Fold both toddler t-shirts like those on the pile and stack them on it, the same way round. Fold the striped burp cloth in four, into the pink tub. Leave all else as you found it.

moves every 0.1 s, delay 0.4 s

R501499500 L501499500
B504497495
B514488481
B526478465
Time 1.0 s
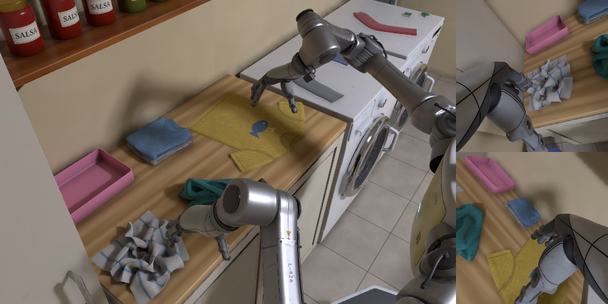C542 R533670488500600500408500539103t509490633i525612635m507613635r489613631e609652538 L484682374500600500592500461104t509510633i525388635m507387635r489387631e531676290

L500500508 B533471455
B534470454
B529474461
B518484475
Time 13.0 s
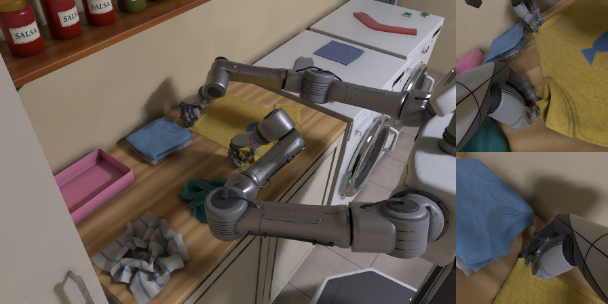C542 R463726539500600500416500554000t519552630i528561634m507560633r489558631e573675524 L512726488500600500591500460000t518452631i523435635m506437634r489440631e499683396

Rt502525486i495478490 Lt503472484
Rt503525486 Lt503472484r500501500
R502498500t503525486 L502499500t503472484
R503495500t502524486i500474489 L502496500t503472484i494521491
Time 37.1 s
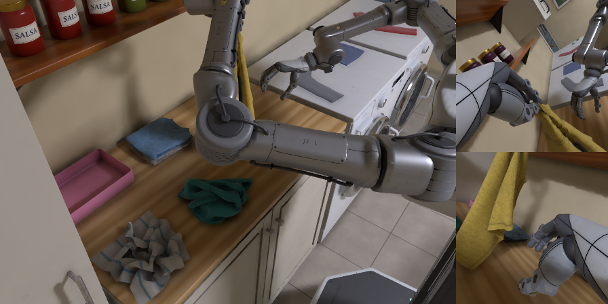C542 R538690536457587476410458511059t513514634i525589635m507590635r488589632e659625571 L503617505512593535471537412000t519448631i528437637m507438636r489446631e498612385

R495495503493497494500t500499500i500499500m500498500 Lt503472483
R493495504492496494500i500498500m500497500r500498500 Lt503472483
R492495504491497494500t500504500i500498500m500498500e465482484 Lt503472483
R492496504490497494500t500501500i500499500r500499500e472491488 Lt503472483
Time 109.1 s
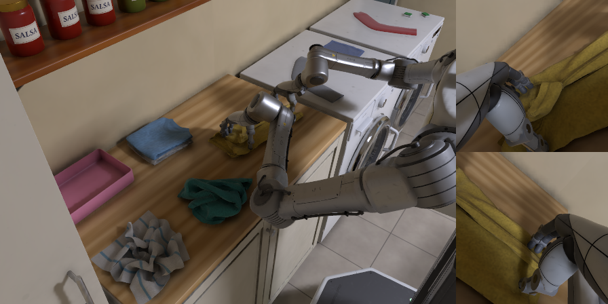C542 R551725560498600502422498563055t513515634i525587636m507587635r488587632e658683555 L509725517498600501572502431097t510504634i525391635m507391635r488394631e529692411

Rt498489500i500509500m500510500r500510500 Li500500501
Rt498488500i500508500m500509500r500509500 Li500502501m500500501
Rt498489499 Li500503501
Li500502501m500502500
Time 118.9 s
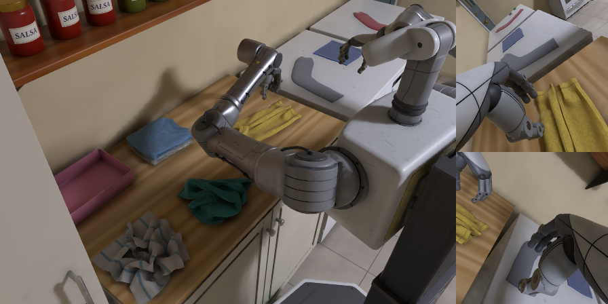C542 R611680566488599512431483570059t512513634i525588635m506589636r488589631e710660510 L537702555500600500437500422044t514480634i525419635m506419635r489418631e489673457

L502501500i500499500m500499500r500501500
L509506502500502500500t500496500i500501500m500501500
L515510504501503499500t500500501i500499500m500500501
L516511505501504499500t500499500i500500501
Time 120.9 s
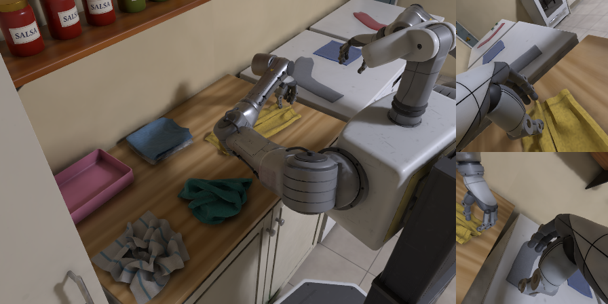C542 R611679566488599512431483570059t512513634i525588635m506589636r488589631e710661511 L554719562503600502424504435036t514475634i525423635m506422635r489422631e504677464

L500506499
L500506499
L500506498
L500506498
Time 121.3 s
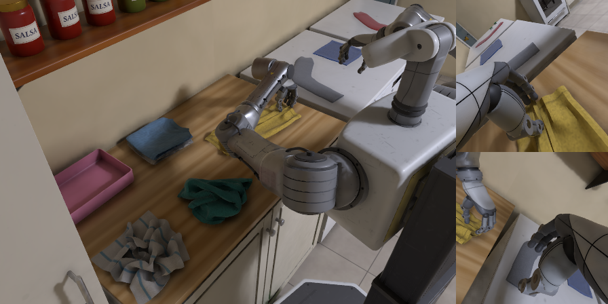C542 R611679566488599512431483570059t512513634i525588635m506589636r488589631e710661511 L554723562503600502424503435037t514476634i525423635m506423635r489422631e505679464

L500505498
L500505498
hold
Lt500499500i500501500r500502500
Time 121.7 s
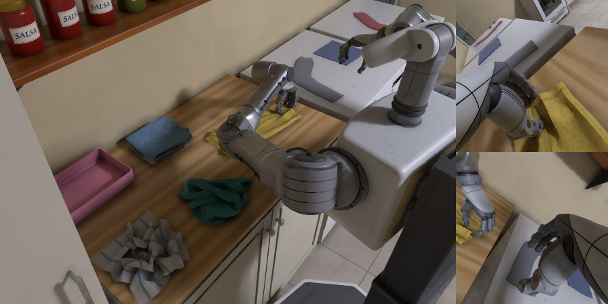C542 R611679566488599512431483570059t512513634i525588635m506589636r488589631e710661511 L554726563503600502424504435036t514475634i525423635m506423635r489422631e506680464

Lt500495500i500504500m500502500r500506500
Lt501489498i499507499m500503499
Lt501481496i499510498m500506499
Lt502476493i499512496m500507498r500502500
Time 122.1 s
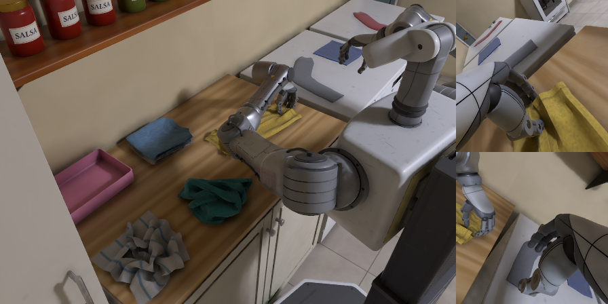C542 R611679566488599512431483570059t512513634i525588635m506589636r488589631e710661511 L554726563502600502424503435036t514475634i525423635m506423635r489422631e506680464

L500503498501500498500t501484496i500508498m500506499r500503500
Lt499492498i500505499m500505500r500504500
Lt498499501r500504500
Lt498500500i500502500r500504500
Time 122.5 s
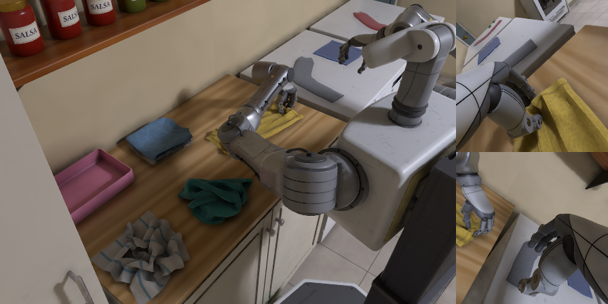C542 R611679566488599512431483570059t512513634i525588635m506589636r488589631e710661511 L554726563502600502424503435017t517463631i524432634m506427634r489428631e506680464

Lt498501501r500504500
L499502498500500499500t498501501m500502500
Lt498501501i500501500
Lt499496499i500504499m500503500r500502500
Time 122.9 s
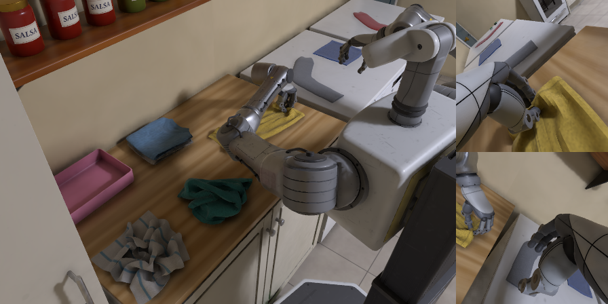C542 R611679566488599512431483570059t512513634i525588635m506589636r488589631e710661511 L554726563504600503424505435005t518455630i524436633m506432634r489432631e506681463

L499502498500500500500t499493498i499506499m500504500
L499502498501500499500t500487495i499510497m500506499
Lt501485494i499511496m500507498r500502500
Lt502477489i498515494m500509497r500503500
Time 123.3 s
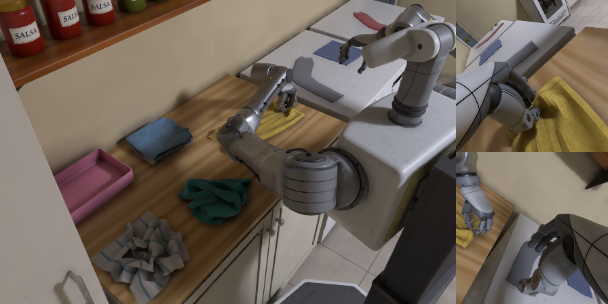C542 R611679566488599512431483570059t512513634i525588635m506589636r488589631e710661511 L554726563505600504424506436004t518456630i524437633m506433634r489435631e506682463

Lt502476487i497517493m499510496
Lt502475487m499510496r500503500
Lt502475487i498518492m499510496
Lt502475487i498519492m500510496r500502500
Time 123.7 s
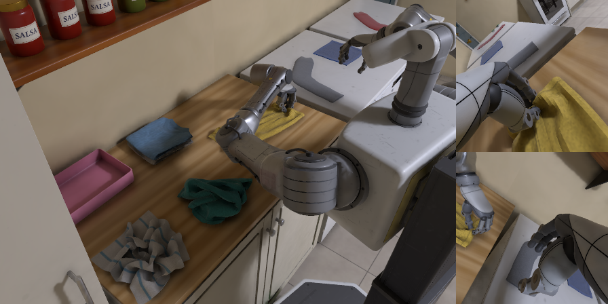C542 R611679566488599512431483570059t512513634i525588635m506589636r488589631e710661511 L554726563506600505424507436001t518454630i525438634m507435634r489437632e505682462

Lt502474487
Lt503474487m500511496r500502499
Lt503474486i498520492
Lt503474486r500502500
Lt503473486i498521491
Lt503473486m500511496r500502500
Lt503473486
Lt503473485m499512495
L499501498t503472485i496521491r500502499
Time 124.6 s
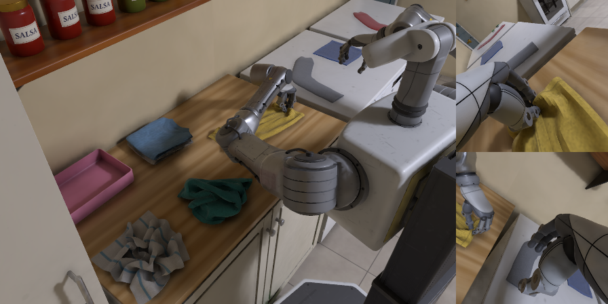C542 R611679566488599512431483570059t512513634i525588635m506589636r488589631e710661511 L554726563506600505424508436000t518453631i524438635m506437634r489441632e505682462

L499496497t503472485
L498491497t503472485
L498487497501500499500t503472485i499522490
L498486496t503473485
L497486496t503473485i498523490r500501500
L496485496500500499500t502478488i495515493m500512495
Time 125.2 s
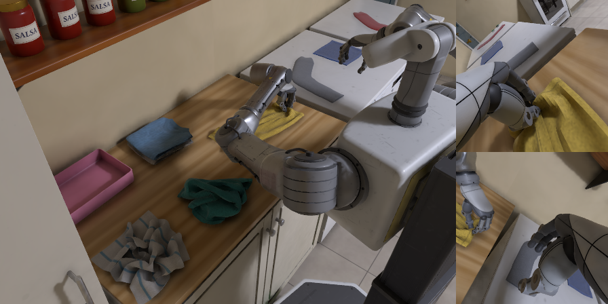C542 R611679566488599512431483570059t512513634i525588635m506589636r488589631e710661511 L554725562506600505424507436000t518453631i522437635m506439634r489443631e505682462

L496484495501500498500t502478488i496517492
L494484494t502478488i500521490
L492483493502500499500t502478488r500501500
L491482492502500498500t502478488
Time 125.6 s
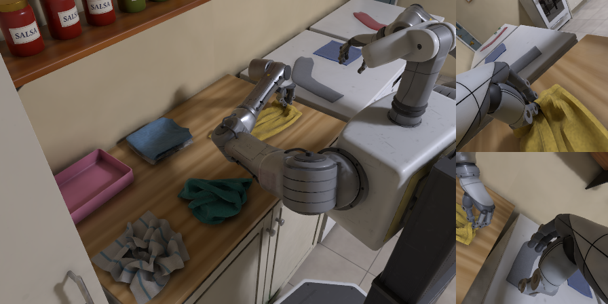C542 R611679566488599512431483570059t512513634i525588635m506589636r488589631e710661511 L553720562506600506424509436000t519447629i522441635m505439635r489443631e502681462

L490482490501500498500t502478488i495520491
L489483489501500498500t502478487m501512494r500501500
L489484489501500498500t502478488
L488485489501500498500t502478487i498522489
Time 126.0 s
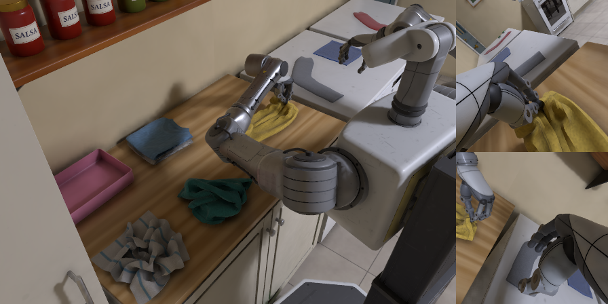C542 R611679566488599512431483570059t512513634i525588635m506589636r488589631e710661511 L550713560509599508424512436000t520446629i527442635m505439635r489444631e498680460

L488486489501500498500t502478487
L488488489502500498500t502478487i498523489
L488490489502500498500t502478487
L488491489502500497500t502478487
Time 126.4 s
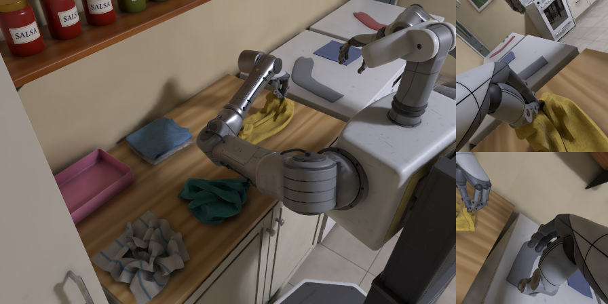C542 R611679566488599512431483570059t512513634i525588635m506589636r488589631e710661510 L546706556511599510425515436000t520446629i522439636m506439635r489445631e492680456

L487491488502500497500t502478487i495521490m500513494
L486491488502500497500t502478487
L485492487502500498500t502478487
L486494487501501498500t502478487e488500488
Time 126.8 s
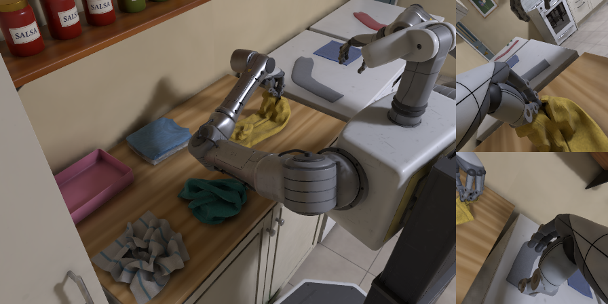C542 R611679566488599512431483570059t512513634i525588635m506589636r488589631e710661510 L541701551514598513425519436000t520446629i526441635m506439635r489445631e486681452

L485494487501500497500t502478487
L485494487502500497500t502478487
L486497487502500497500t502478487
L486498487502500498500t502478487
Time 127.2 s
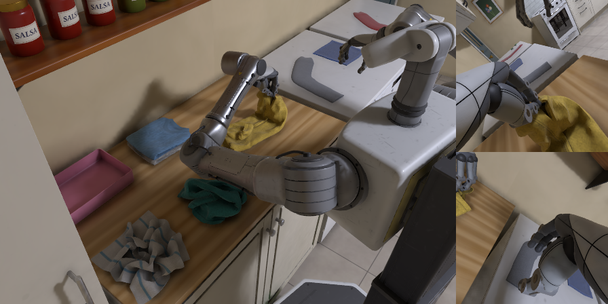C542 R611679566488599512431483570059t512513634i525588635m506589636r488589631e710661510 L535698547518597516426524437000t520446629i525440635m506439635r489445631e481683447

L486499488502500498500t502478487
L487500488502500497500t502478487
L487501488502501497500t502478487
L486502488502500498500t502478487
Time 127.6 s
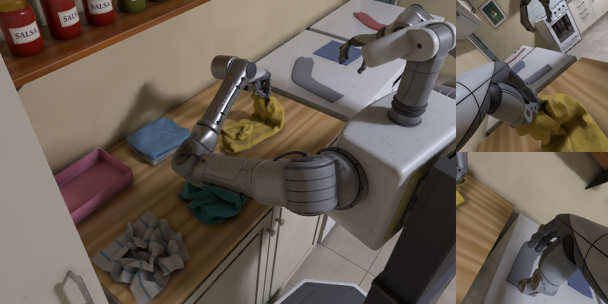C542 R611679566488599512431483570059t512513634i525588635m506589636r488589631e710661510 L529697542522596519427529438000t520446629i525440635m506439635r489445631e476685440

L487503488502500498500t502478487
L488504488502500497500t502478487
L487505488502500497500t502478487
L487506488502500497500t502478487
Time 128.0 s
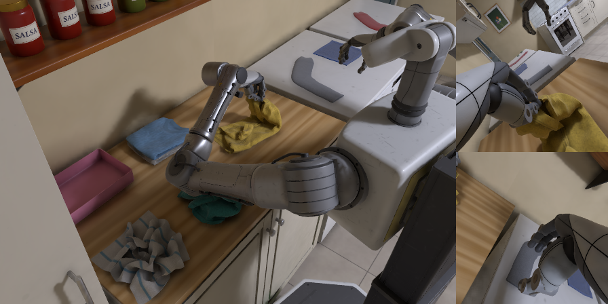C542 R611679566488599512431483570059t512513634i525588635m506589636r488589631e710661510 L523697537525594522428533439000t520446629i525440635m506439635r489445631e472688434

L487507489502500498500t502478487
L489507490501500498500t502478487
L495503494t502478487
Lt502478487
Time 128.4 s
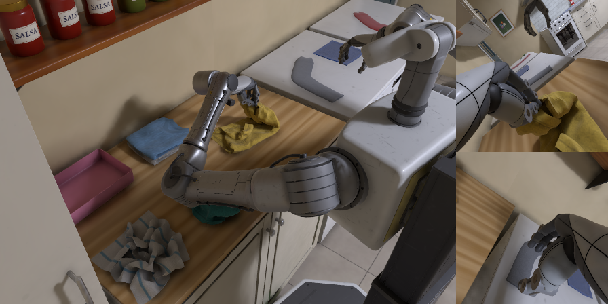C542 R611679566488599512431483570059t512513634i525588635m506589636r488589631e710661510 L518699533529592525430538440000t520446629i525440635m506439635r489445631e470691427

L500499499t502478487
Lt502478487
Lt502478487
Lt502478487
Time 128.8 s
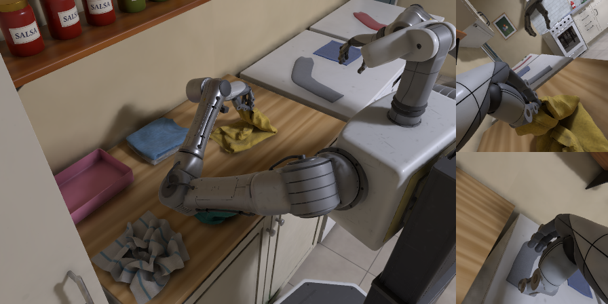C542 R611679566488599512431483570059t512513634i525588635m506589636r488589631e710661510 L515701530531591526431541441000t520446629i525440635m506439635r489445631e469694422

L499499499t502478487
L498499499t502478487
Lt502478487
Lt502478487
Lt502478487
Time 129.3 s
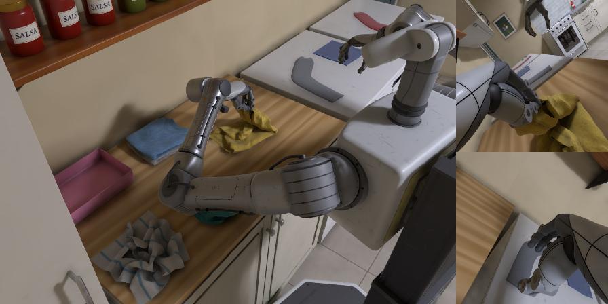C542 R611679566488599512431483570059t512513634i525588635m506589636r488589631e710661510 L515702530531591526431540440000t520446629i525440635m506439635r489445631e469694422

L500499498t502478487
L497501495501500500500t502478487
L492503492502500499500t502478487
R500499498 L489505490t502478487
L488506489501500498500t502478487
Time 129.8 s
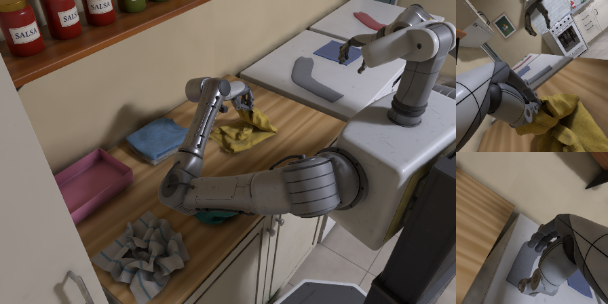C542 R611679566488599512431483570059t512513634i525588635m506589636r488589631e710661510 L514702530531591526431540440000t520446629i525440635m506439635r489445631e469694422

L489506490501501498500t502478487
L490506491501501498500t502478487
L490507491501500499500t502478487
L490507490501500499500t502478487
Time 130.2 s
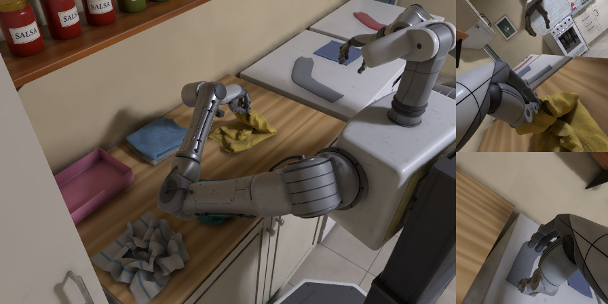C542 R611679566488599512431483570059t512513634i525588635m506589636r488589631e710661510 L511703527532591528431542441000t520446629i525440635m506439635r489445631e468695419

L491507491501500499500t502478487
L491507492501500498500t502478487
L491506492t502478487
L491507492501500499500t502478487
